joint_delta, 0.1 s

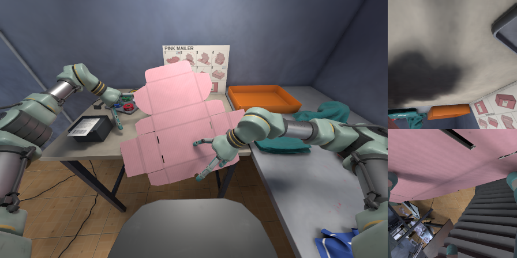R joints 81 45 -82 129 -115 75 27, 399 -56 861, 7 52 -85, -80 -48 -36, 142, tips 0 -82 147, 71 40 147, -71 41 147. L joints 89 39 -75 46 -103 98 21, 679 310 916, 24 -49 -84, 73 66 -18, 142, tips 0 109 127, 96 -55 129, -96 -55 128. Torso joints 251. Base. Camera 108 -1 1294, 74 -2 -67, -2 -100 0

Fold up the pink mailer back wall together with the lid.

R496499500492504497494500t500498499i505497499m500500500 L467510535557534475533500t500500500i500500500m500501500 B500500500
